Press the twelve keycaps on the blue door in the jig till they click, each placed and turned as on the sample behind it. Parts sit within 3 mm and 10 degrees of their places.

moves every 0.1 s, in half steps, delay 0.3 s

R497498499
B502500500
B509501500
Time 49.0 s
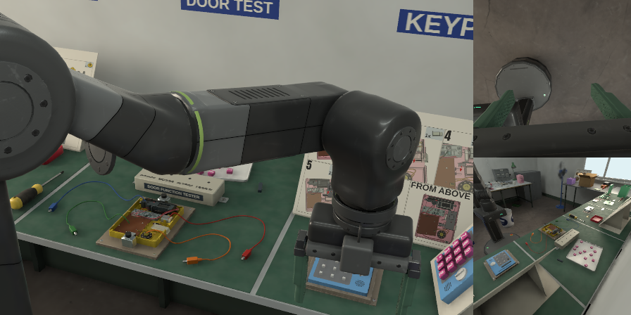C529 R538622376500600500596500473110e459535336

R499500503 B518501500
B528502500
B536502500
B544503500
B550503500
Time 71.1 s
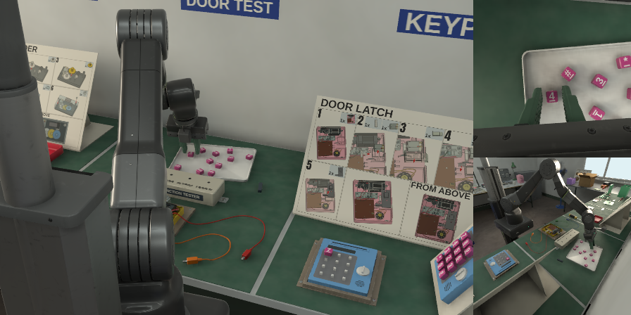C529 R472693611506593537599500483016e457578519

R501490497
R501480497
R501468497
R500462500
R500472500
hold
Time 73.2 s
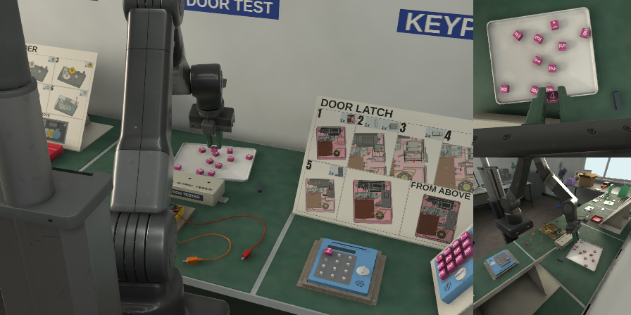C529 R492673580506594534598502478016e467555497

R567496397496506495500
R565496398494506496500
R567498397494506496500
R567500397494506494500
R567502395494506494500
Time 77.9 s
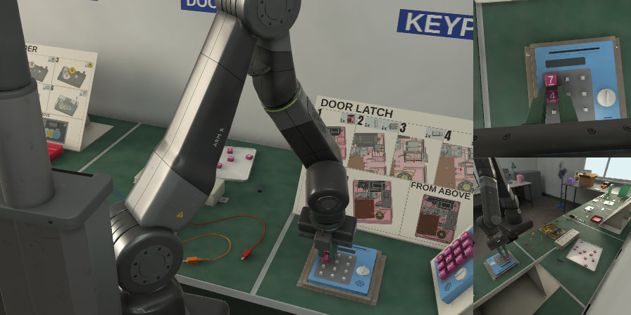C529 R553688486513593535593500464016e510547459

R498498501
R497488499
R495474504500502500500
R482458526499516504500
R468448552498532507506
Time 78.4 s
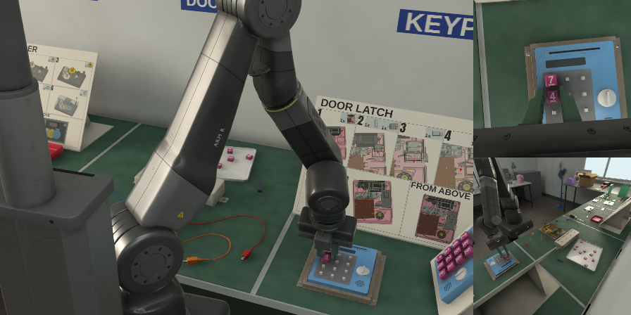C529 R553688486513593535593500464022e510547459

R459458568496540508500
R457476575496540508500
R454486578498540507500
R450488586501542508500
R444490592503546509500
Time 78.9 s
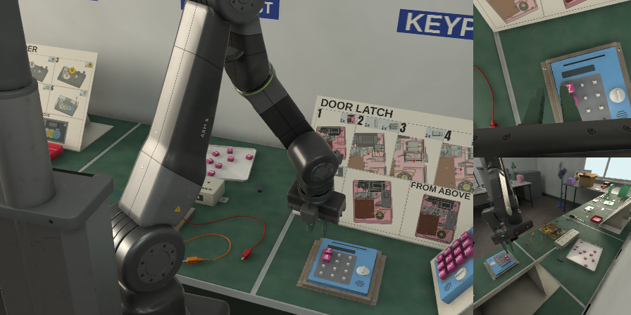C529 R548678495516594531584503446022e496542461

R442492598507548512500
R439494603510548516500
R439496603513548519500
R437496603516548520500
R437498603516548520500
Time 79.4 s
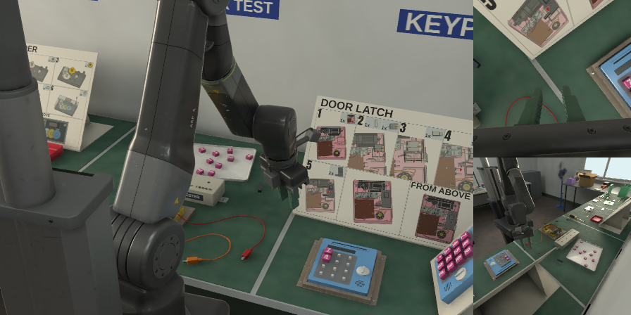C529 R534675520519595524556510418028e485542471

R438500605514546521500
R440502605513546523500
R440504605513548523500
R439506603512548521500
R439506603509546520500
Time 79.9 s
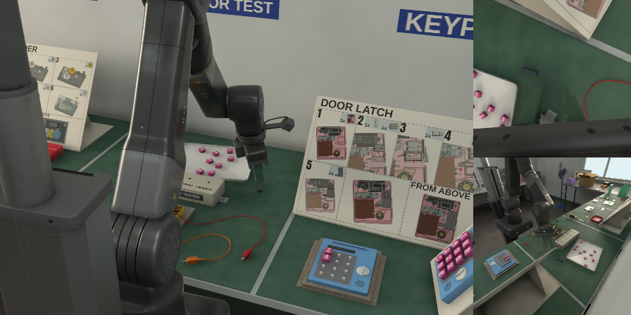C529 R515675552513595529508528404028e477548486

R438508601504546522500
R440514598495548523500
R441522596485548522500
R444530586477546519500
R453536566473540514500
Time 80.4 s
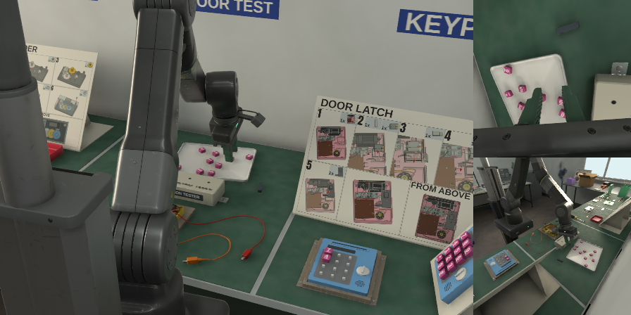C529 R498677580507595529459530414028e470559502

R467538544472532510500
R484532521479520507500
R493524505487512505500
hold
R501502497498500501500
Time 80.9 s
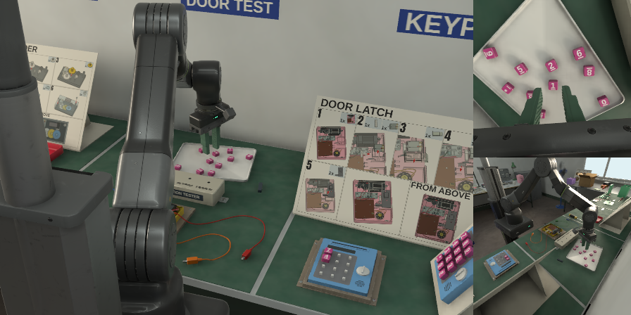C529 R486686599502600506429506430028e466577519

hold
R502498499500500500500
hold
R499502498
R501516497
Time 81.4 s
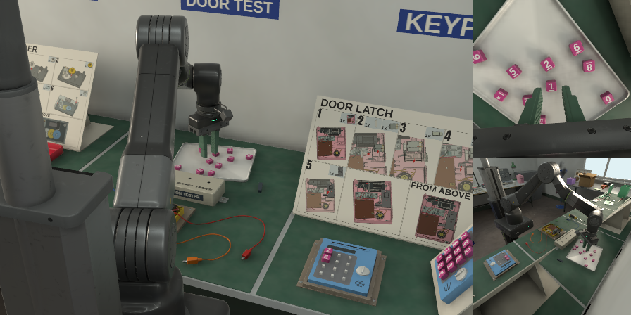C529 R485689599500600500425500434028e467582522

R501524496
R501520497
R499510498
hold
hold
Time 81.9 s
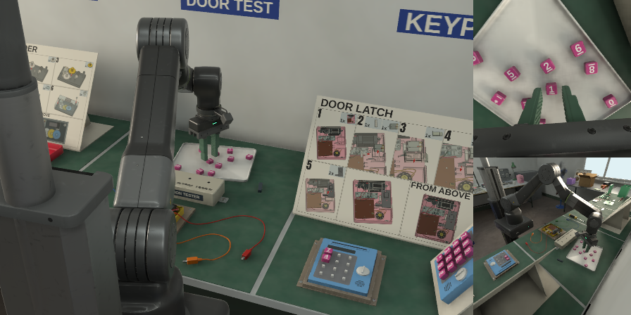C529 R486693599500600500425500434028e467584523

R502498499500500500472
hold
hold
hold
hold
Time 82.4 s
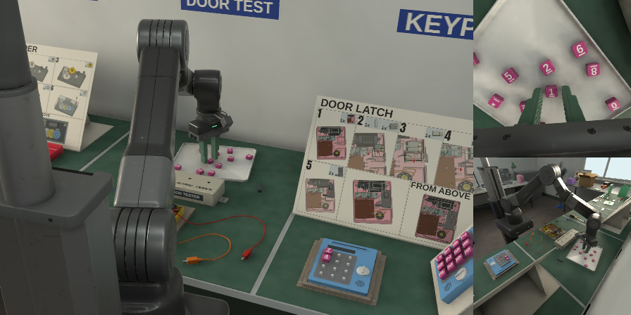C529 R486694599500600500425500434028e467584524

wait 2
R499492498
R499484498
R499472498
R501462497
R501468497
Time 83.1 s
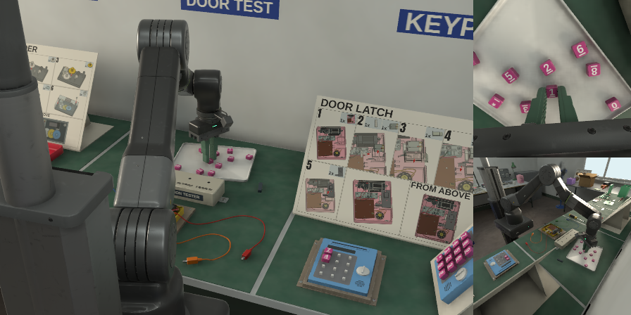C529 R486693599500600500425500434016e467584523

R501486497
hold
R499498498
hold
hold
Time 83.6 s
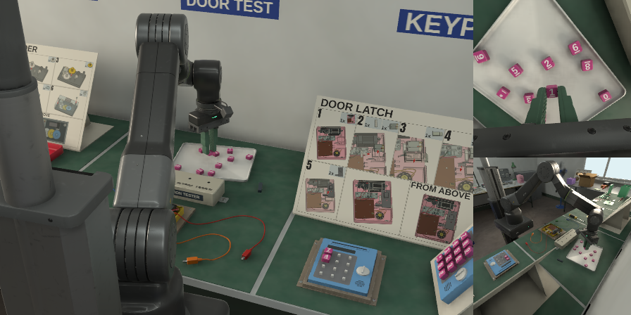C529 R486687599500600500425500434016e467581521

hold
R501498497
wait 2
R504486494508494497500
R509472488514486497500
R519458470521476494500
R534454447528468490500
R548458421529460485500
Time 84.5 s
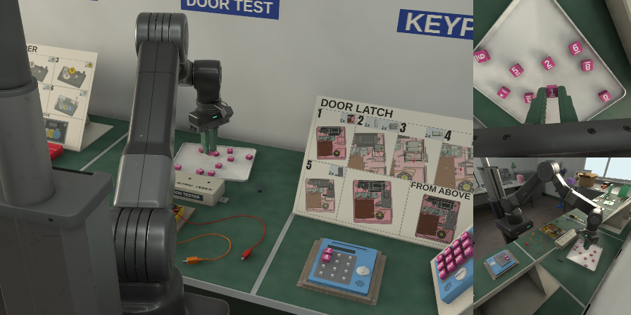C529 R486686599501600502426502433016e466579520

R555466406526454482500
R558476401518452479500
R558482396509452478500
R559488392499454479500
R559490392493456479500
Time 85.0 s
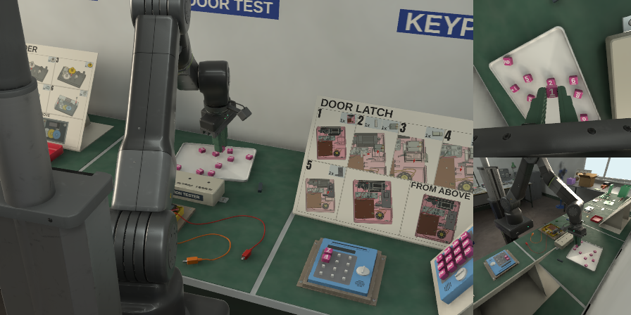C529 R498675580507596529458529414016e471555497

R559492392488454479500
R558494390486454479500
R558496390486456479500
R558498390486454479500
R558500390487454481500
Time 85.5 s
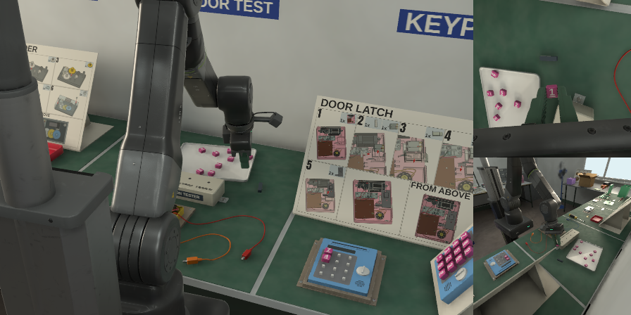C529 R514672551512595530505530405016e477545480

R561502391485454482500
R561504391482456481500
R558506390482456481500
R557508388478454487500
R558510390476454492500
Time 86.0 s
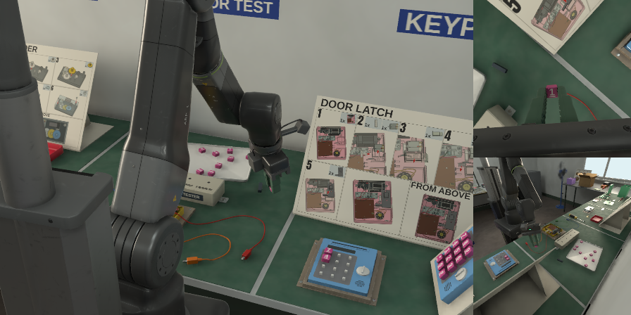C529 R528672524516595526546516413016e482541469

R554516391473454501500
R551524394471454508500
R541534413475458513500
R529540432479466518500
R516534460485478516500
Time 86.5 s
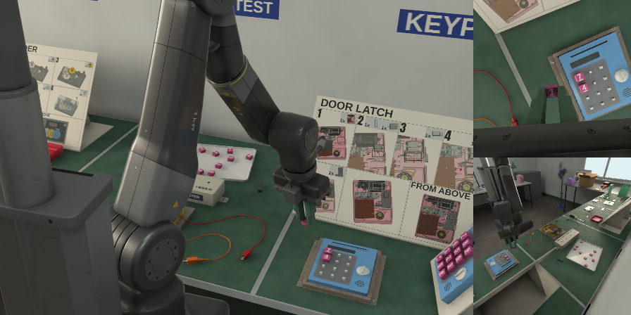C529 R544675494516598514580496440016e490540461

R505526483491486512500
R499514496496494506500
hold
R497498499
hold
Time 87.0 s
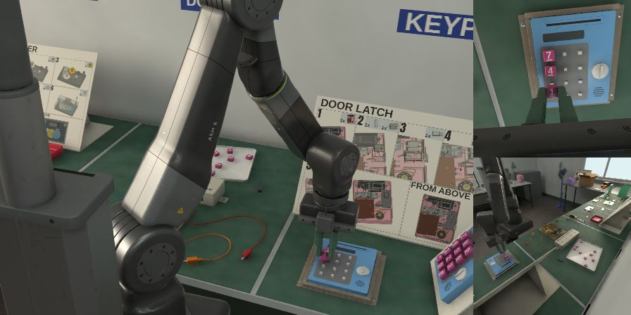C529 R551684478500600501594500465016e505546463

hold
hold
R498498501
hold
R498500501
R498500501
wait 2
R498510501
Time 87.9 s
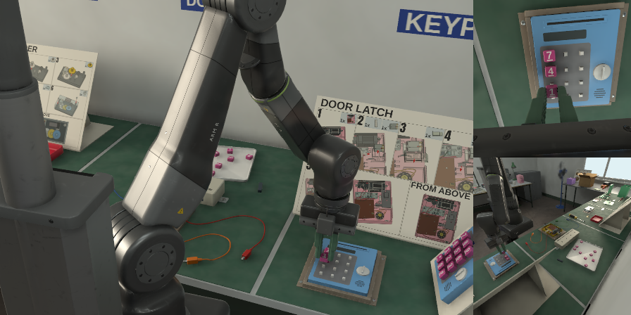C529 R551684478500600500594501466016e505546464

R498520501
R498520501499502498500
R498512501
R498508501500500500500
R497508499
R499506498
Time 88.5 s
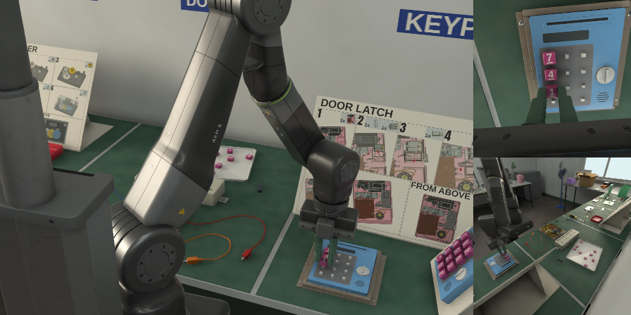C529 R551688478500600500594500465016e508548466

hold
hold
R497506499
R497510499
R497512499
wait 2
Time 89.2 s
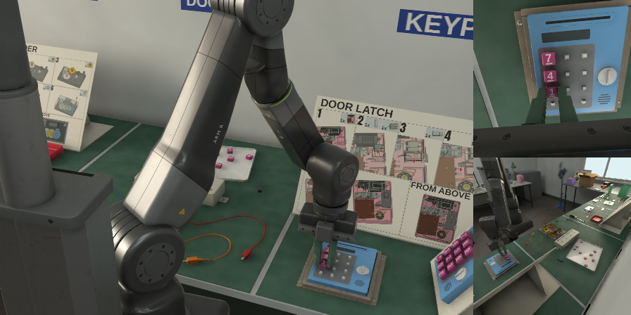C529 R551689479500600500594500465016e509549466

R497504499
R497500499498500501510
R497500499500500500506
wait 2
R500496500
R500488500
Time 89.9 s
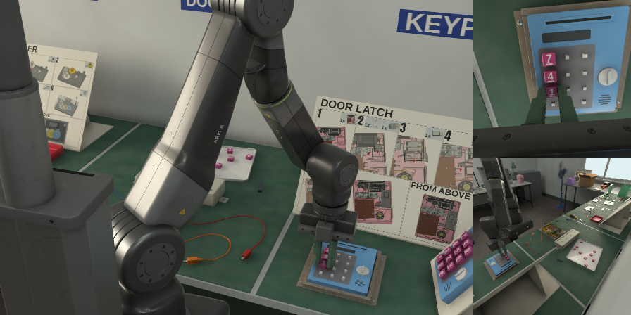C529 R550690479500600500594500465026e509549467

R497476503
R487458528502498495500
R477448561505496492506
R468456588510494486500
R465472604517492481500
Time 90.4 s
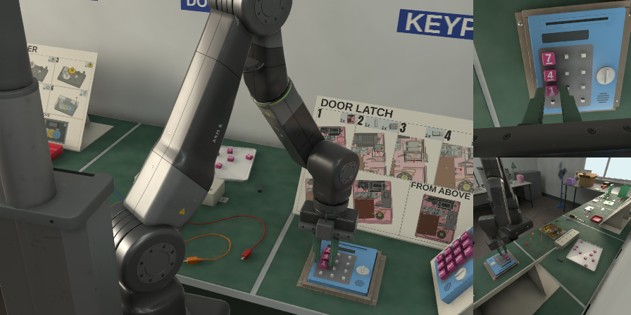C529 R551687479500600500594500465022e507547465

R463482611521492482500
R463486615522492484500
R460490614519494489500
R458492615517494494500
R458494613512492498500
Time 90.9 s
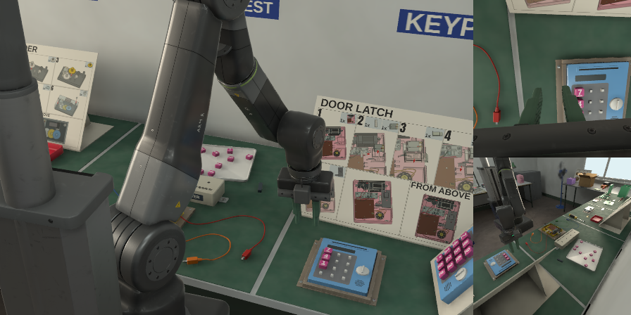C529 R542677506515598514595490470028e490543469

R457496611509492501500
R457496611508492504500
R457498611506492504500
R457500611505492502500
R457500611505492502500
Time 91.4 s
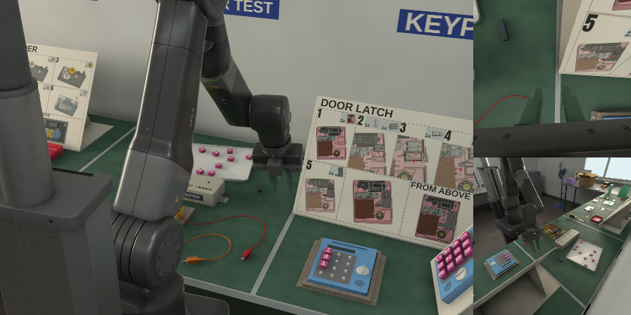C529 R532675534517595525596489475028e485545478

R457500611505492502500
R458502609505492502500
R458504609505492502500
R458506609505492502500
R458508609505492502500
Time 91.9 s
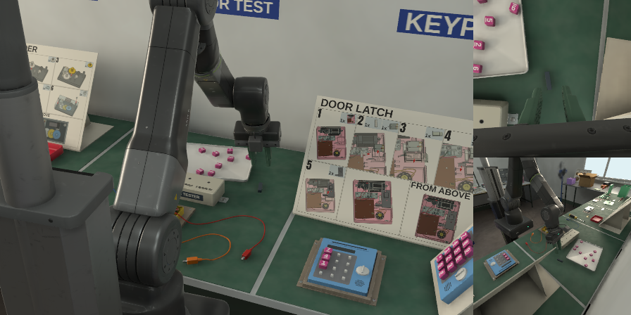C529 R519676568513594530598493482028e479555495

R456510607508492504500
R458516607508492504500
R460522602506492504500
R467530584504494505500
R476536562504496505500
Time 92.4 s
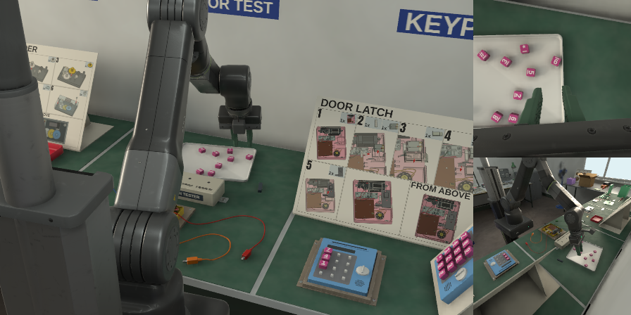C529 R507678599508593535599496489028e475569511

R485532535503496503500
R494524513
R501510502501498502500
R501502497
hold
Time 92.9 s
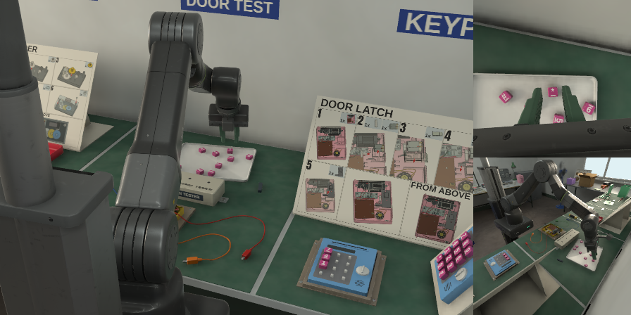C529 R500687617503593538600499494028e473581521

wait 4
R501498497
hold
hold
hold
R501512497502502499500
R502524499
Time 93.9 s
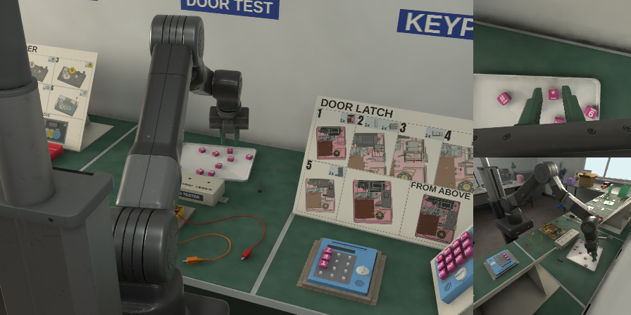C529 R500688617502593538600500495028e474582521

R500524500
R500512500
hold
hold
R501498497500500500472
hold
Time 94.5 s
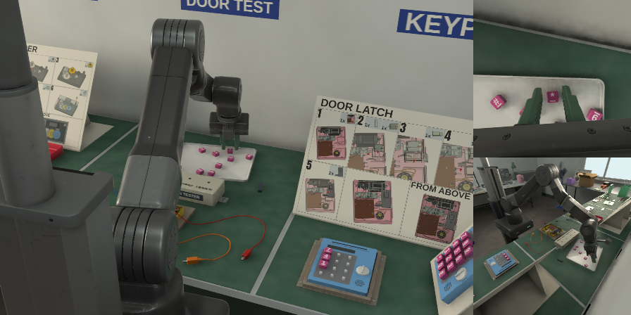C529 R500693617503592538600500494028e474584523

hold
hold
hold
R499500498
R499498498
R499490498
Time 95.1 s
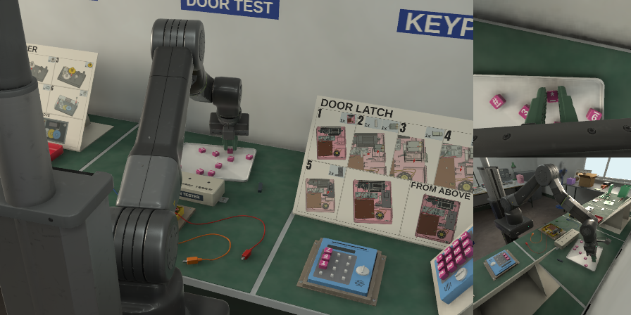C529 R501693617503592538600500494016e474584523

R499480498
R499468498
R499462498
R499472498
hold
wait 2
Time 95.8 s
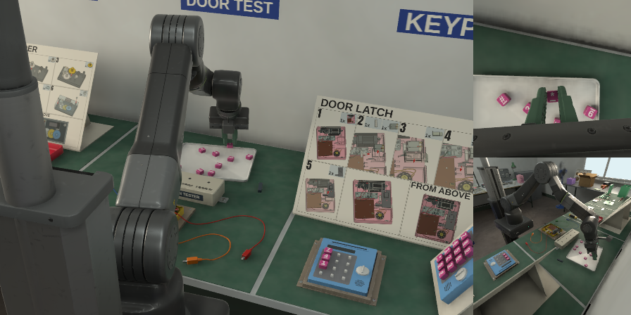C529 R500687617503592538600500494016e474581521

R502486495
R505472485500502500500
R515460459499504498500
R524458432499506496500
R533460408496506495500
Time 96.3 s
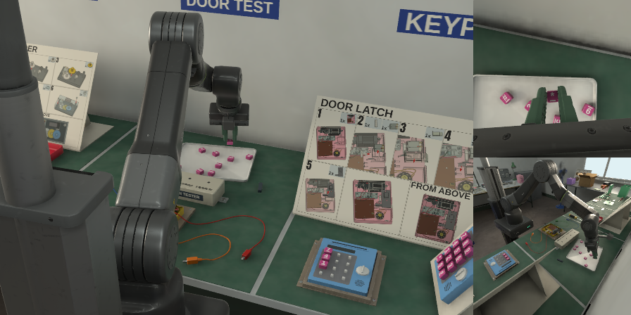C529 R501683615503592538600500493016e474578519

R538470393494508494500
R540478386494508496500
R539484384494508496500
R541488383494508496500
R539490384495506498500
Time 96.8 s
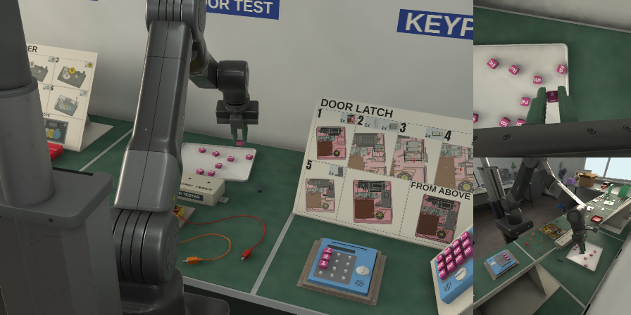C529 R510674591509593535599495487016e476561503

R541492383496506499500
R541494383495508498500
R539496384495508498500
R539496384495508498500
R539498384495508498500
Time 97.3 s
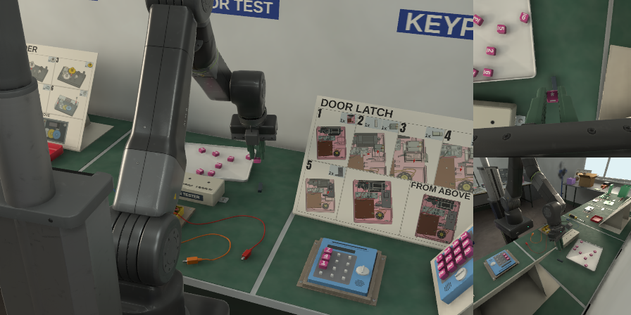C529 R521672559513594531598493481016e480549487

R538500382492508496500
R538502382492508496500
R539502384494508496500
R539504384494508496500
R539504384494508496500
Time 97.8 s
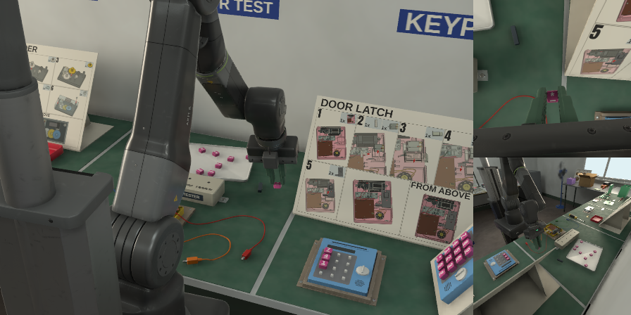C529 R530672530517595525596490475016e483543474

R539508384497506497500
R540510386499506498500
R539516388505506502500
R536522394511506507500
R530530413514504510500
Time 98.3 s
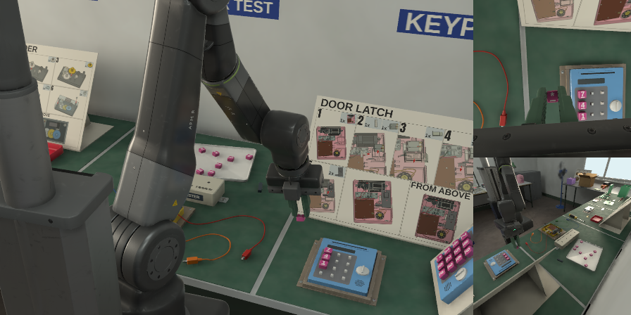C529 R541673498521595521594486469016e486539461

R522536437516502509500
R511532466515500507500
R504524488511500507500
R499512498
hold
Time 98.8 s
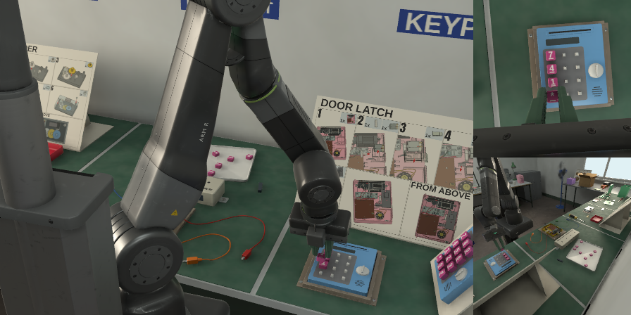C529 R549682475515593534593498464016e502541451

R498498501502500499500
hold
hold
hold
hold
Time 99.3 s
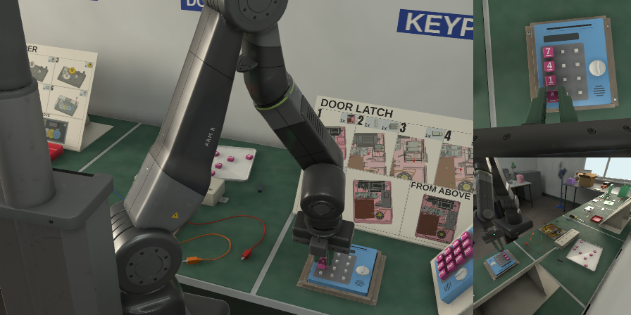C529 R549683474513592536593500464016e505542450

R496500501
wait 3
R496510501500498500500
R496522501
R498520501
R498512501
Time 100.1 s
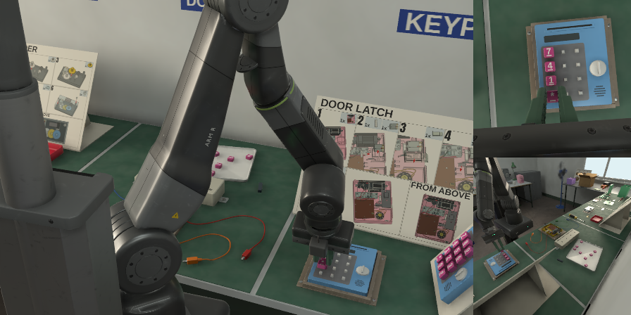C529 R549684475513592536594500465016e506543451

R498508501
R498508501
R498506501
hold
hold
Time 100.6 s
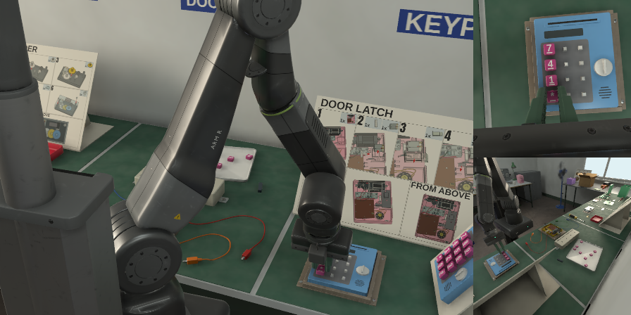C529 R549688475513592536594500465016e510545452

R498508501
R498510501
R498512501
hold
hold
R498506501
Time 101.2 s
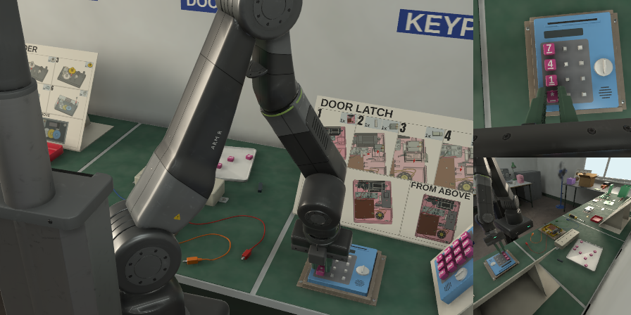C529 R549688475513592537594500465016e510545452

R498502501498500501510
R496500501498500501506
hold
hold
R498500501
hold
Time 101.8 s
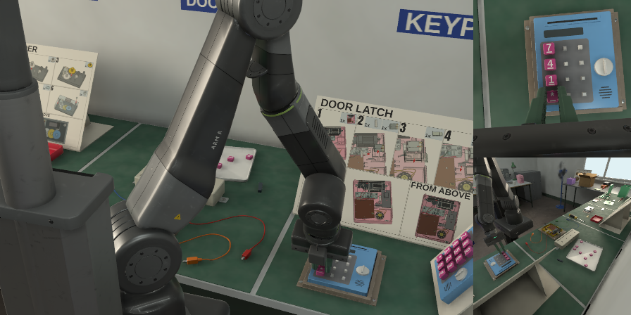C529 R549688475513593536594500465016e510545452

R498498501
R498488501
R496476506499500498500
R486466533497502497500
R477462566495504498506
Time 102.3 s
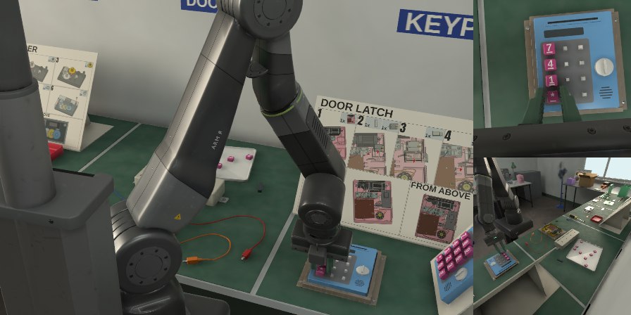C529 R549688475513593536594500465022e510545453

R472472587490506497500
R470486594488508496500
R468496601490508495500
R465500608492508496500
R464502613496508499500
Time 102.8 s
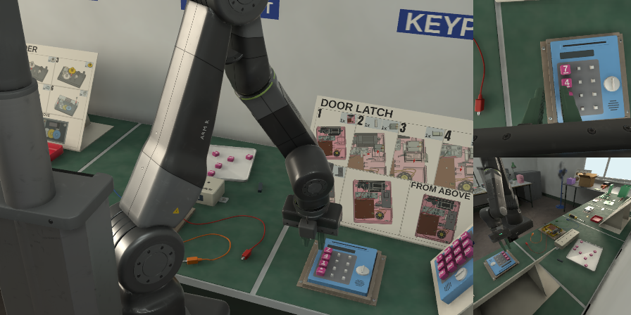C529 R545681487515594531593497463027e497541458

R462504613501508502500
R462506613504508505500
R463506615506506506500
R463506615508506505500
R465506615508506505500
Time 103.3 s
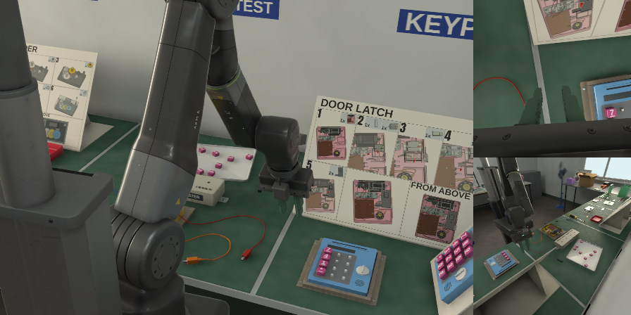C529 R535681517519595523590493457028e489545475

R467504616509506507500
R467502616509506507500
R470500617506506506500
R474498616506504506500
R476494617508504504500
